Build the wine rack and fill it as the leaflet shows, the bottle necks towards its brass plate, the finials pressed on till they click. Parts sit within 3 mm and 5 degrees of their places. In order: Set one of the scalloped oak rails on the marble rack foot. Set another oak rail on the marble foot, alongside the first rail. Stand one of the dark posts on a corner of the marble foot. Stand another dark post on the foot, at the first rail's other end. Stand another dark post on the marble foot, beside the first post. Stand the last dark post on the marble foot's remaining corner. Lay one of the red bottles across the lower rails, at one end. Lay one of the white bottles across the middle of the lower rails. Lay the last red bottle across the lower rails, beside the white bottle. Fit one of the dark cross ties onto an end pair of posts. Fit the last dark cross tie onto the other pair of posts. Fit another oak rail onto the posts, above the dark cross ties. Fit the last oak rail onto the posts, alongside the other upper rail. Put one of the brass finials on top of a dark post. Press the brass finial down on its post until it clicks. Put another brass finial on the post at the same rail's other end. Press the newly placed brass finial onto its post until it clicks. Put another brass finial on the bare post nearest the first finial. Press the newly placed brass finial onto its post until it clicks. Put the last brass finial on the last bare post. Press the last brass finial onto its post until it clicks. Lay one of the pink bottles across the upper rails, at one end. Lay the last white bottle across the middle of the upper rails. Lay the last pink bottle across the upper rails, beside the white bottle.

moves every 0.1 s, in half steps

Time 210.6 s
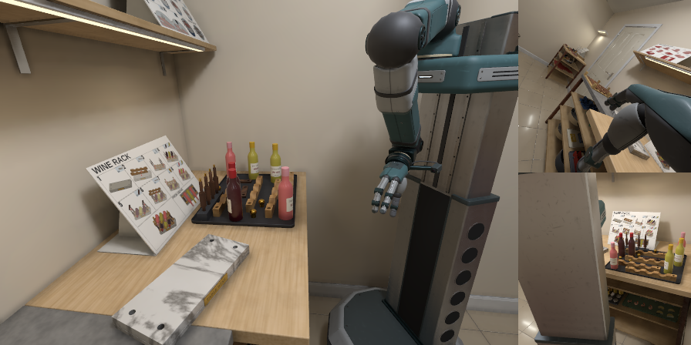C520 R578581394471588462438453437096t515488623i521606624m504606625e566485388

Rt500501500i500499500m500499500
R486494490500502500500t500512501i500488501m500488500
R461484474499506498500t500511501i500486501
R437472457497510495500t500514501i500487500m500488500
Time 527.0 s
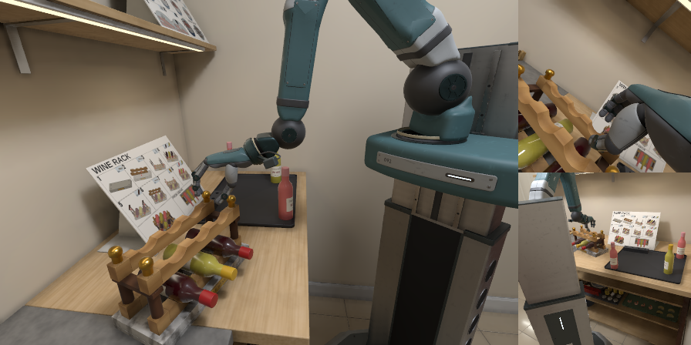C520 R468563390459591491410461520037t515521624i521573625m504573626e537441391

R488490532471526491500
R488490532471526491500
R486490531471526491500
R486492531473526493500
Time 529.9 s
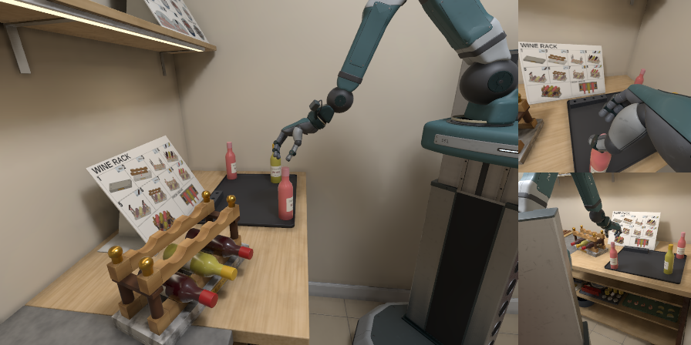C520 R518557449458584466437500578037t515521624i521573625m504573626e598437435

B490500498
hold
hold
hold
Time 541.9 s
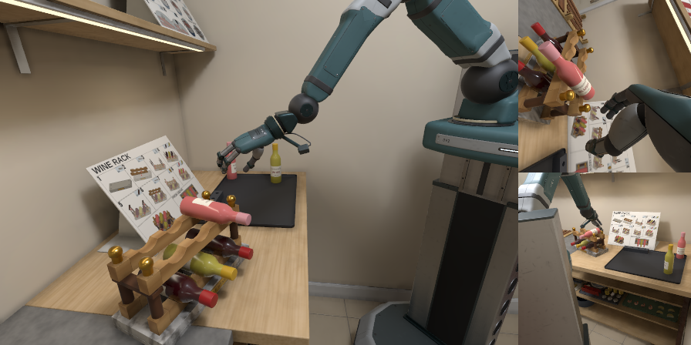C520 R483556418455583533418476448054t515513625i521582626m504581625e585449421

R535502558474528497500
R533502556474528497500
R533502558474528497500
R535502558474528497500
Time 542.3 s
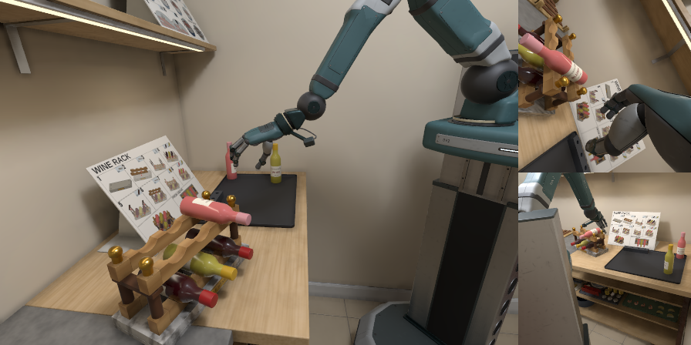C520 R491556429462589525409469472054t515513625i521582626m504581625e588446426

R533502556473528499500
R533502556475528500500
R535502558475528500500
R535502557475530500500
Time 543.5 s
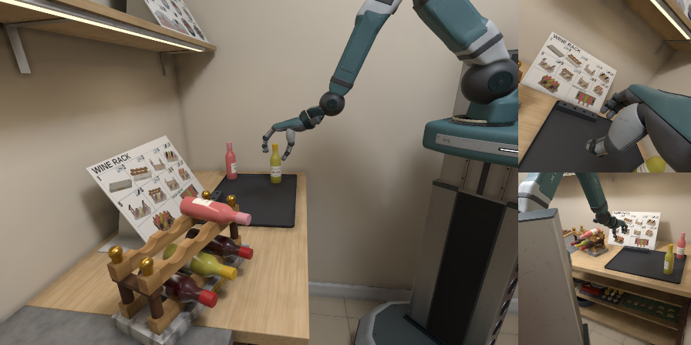C520 R513558461464593495418471549054t515513625i521582626m504581625e597441440

R536504555478530507500
R536504555478530507500
R536504555478530507500
R536502553478530507500
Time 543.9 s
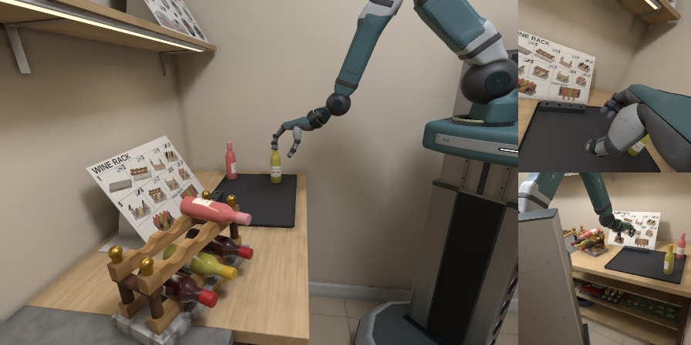C520 R520559471457589488432477570054t515513625i521582626m504581625e599440445

R536504553478530507500
R536504553479530509500
R536504553479530509500
R536504553479530509500
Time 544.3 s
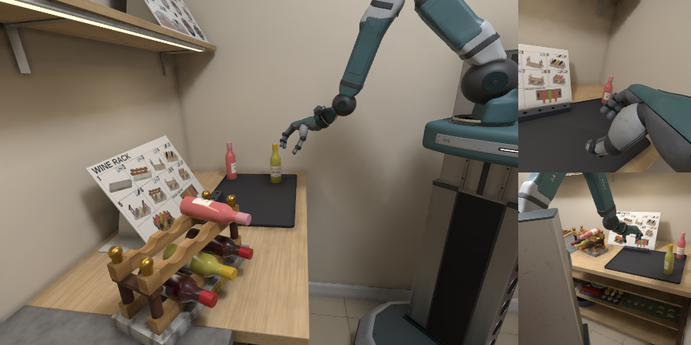C520 R527559481448584484451486586054t515513625i521582626m504581625e601440450

R537504551479532509500
R537504551479530511500
R533504548481528510500
R529504540485524509500
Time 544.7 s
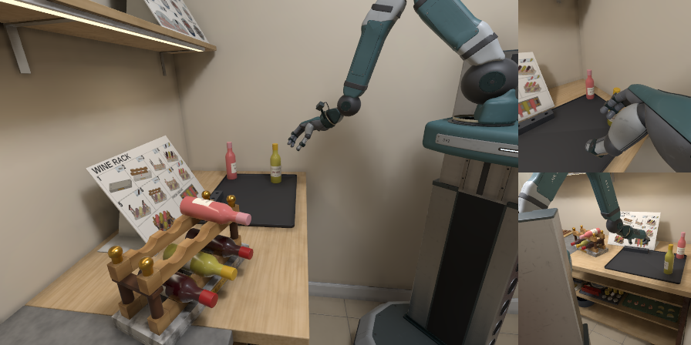C520 R534560491439578484472497596054t515513625i521582626m504581625e604440454

R519502523493514504500
R508500510498506501500
hold
hold
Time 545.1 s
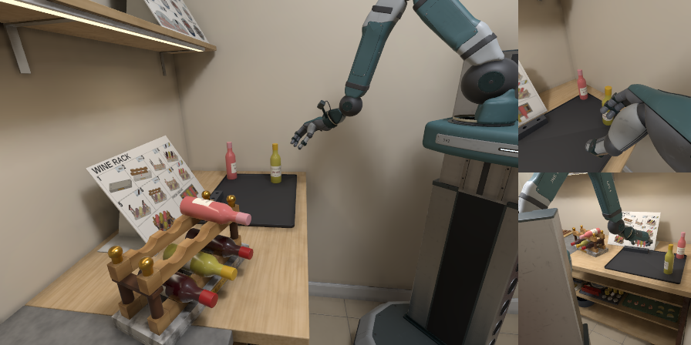C520 R536560494436575485478500598054t515513625i521582626m504581625e604441455

R502500500
hold
B503500496
B514500484
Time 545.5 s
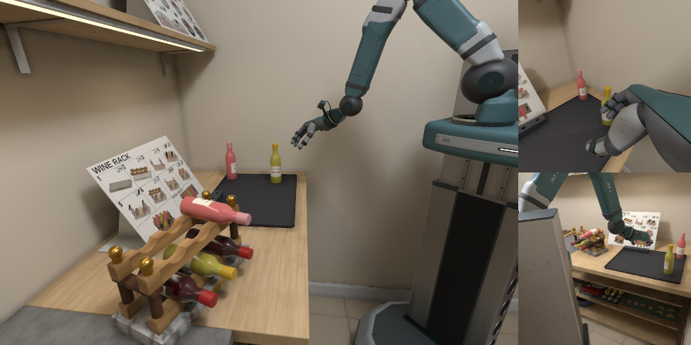C520 R536560495436575486479500598054t515513625i521582626m504581625e604441455

B529499467
R494502499 B542498451
B552497440
R500502502 B558497433
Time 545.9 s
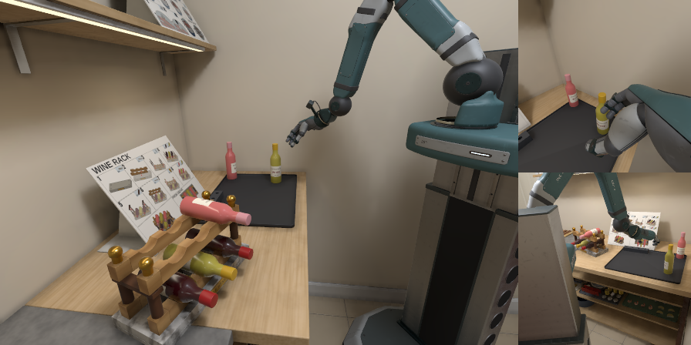C520 R530560505434575496494500600054t515513625i521582626m504581625e594441456

R501502502 B560496432
B557497435
B549497444
B537498457
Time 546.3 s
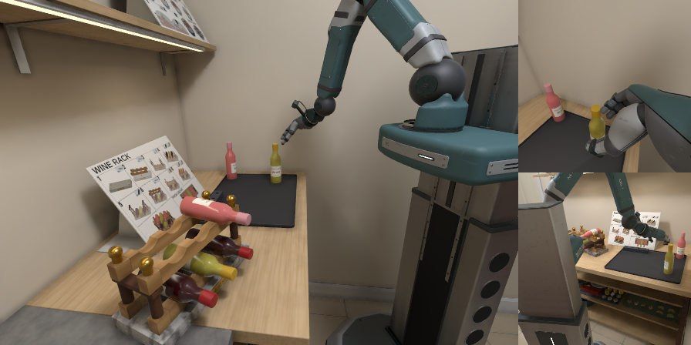C520 R525560519435576508512500599054t515513625i521582626m504581625e578441459

R504498501 B523499473
hold
R500498498
hold
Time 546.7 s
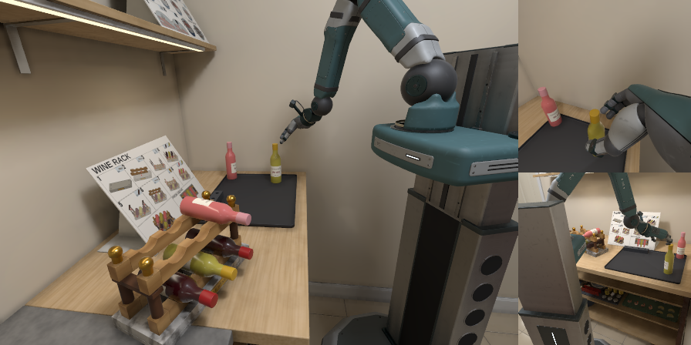C520 R524560521435575510515500599054t515513625i521582626m504581625e574441460

hold
hold
hold
hold
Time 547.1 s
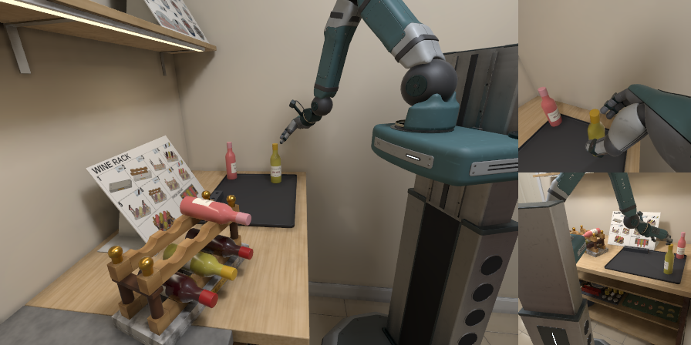C520 R524560521435575510515500599054t515513625i521582626m504581625e574441460

R492502516t500495500i500504500m500505500
R481504532
R475506547
R474506551
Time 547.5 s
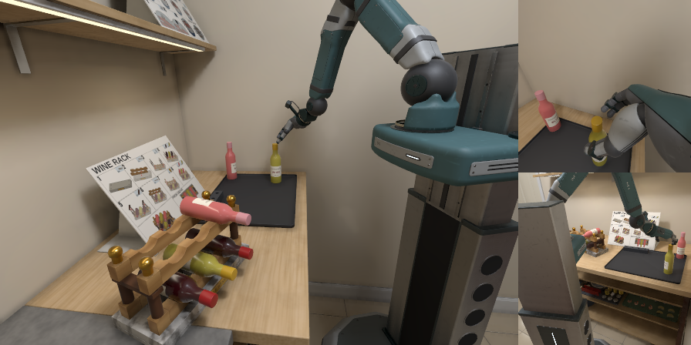C520 R520561528435576510515500599062t515508625i521585626m504586625e573443462

R478506544
R483504533
R491502518
hold
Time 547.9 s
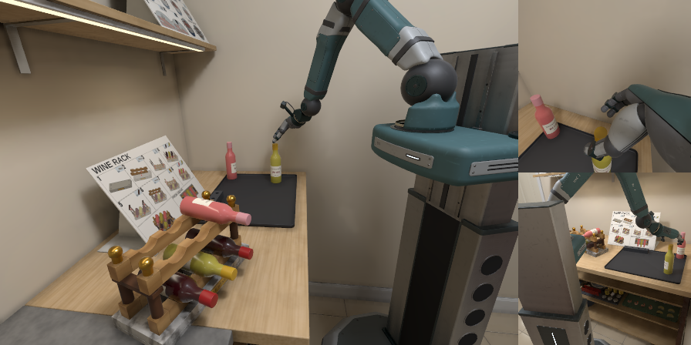C520 R517562534435576510515500599062t515508625i521585626m504586625e571446465

hold
hold
R500526500
R498554500
R496572499
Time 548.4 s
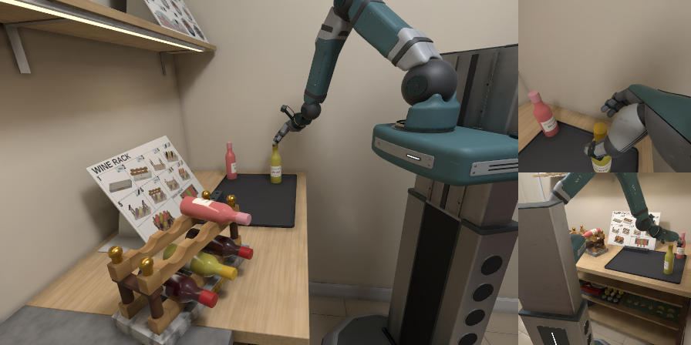C520 R517567534435576510515500599063t515508625i521585626m504586625e569450468

R498578500
R500580500
R502580500
R502578500
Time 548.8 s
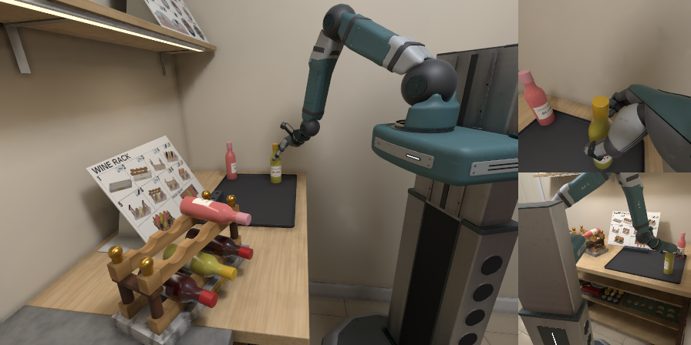C520 R517584534435576510515500599063t515508625i521585626m504586625e564463476

R502574500
R502560500
R502544500
R502524500
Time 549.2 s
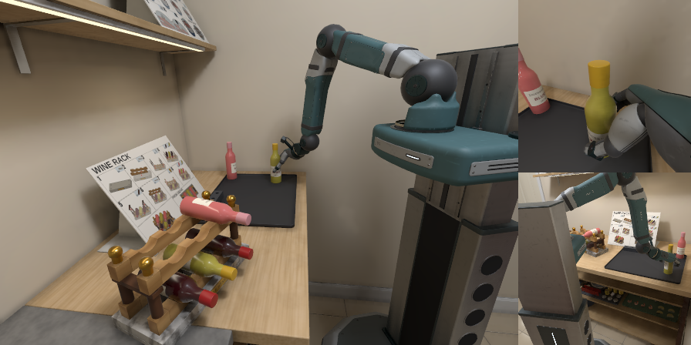C520 R517597534435576510515500599063t515508625i521585626m504586625e561474481

hold
hold
hold
Rt500511500i500488500m500488500
hold
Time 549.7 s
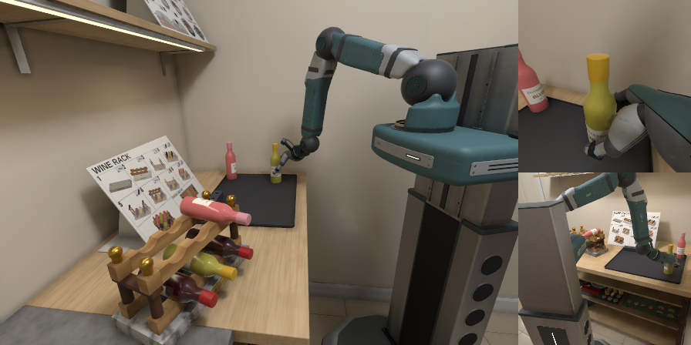C520 R517598534435576510515500599058t515510625i521583626m504584625e561475481

Rt500511500m500490500
Rt500506499i499497499m500500499
Rt502521495i499488497m501496498
Rt503536489i499478494m501490496
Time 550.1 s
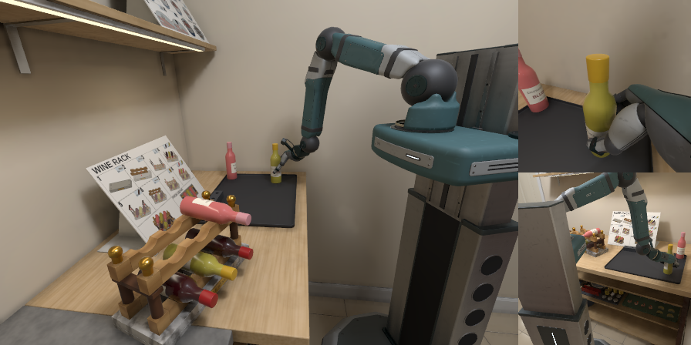C520 R517598534435576510515500599045t515517625i521576625m504577625e561475481

Rt503537488i499476494m501488497
Rt503538487i499472492m500484496
Rt503535488i499474493
Rt503532490i499477494m500486497
Rt502528493i500481496m501489498
R500482498t502522495i500485497m501491498
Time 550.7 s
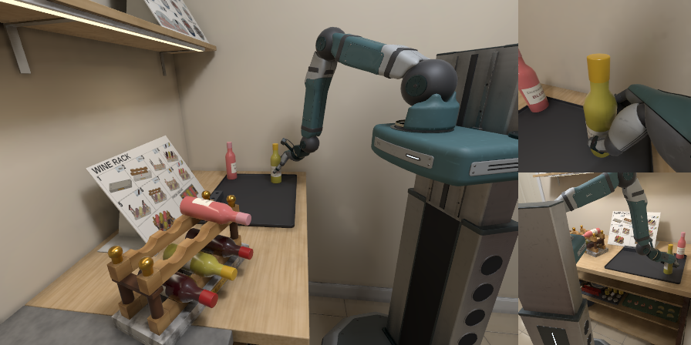C520 R517598534435576510515500599043t515518624i521575625m503576625e561475481

R500454494500498500500t501518496i500487498m501492499
R491434479505492495500t501515497i499489498m500493499
R483432454509482490500t501514498i499490499
R473444435512474485500t502515497i499490498
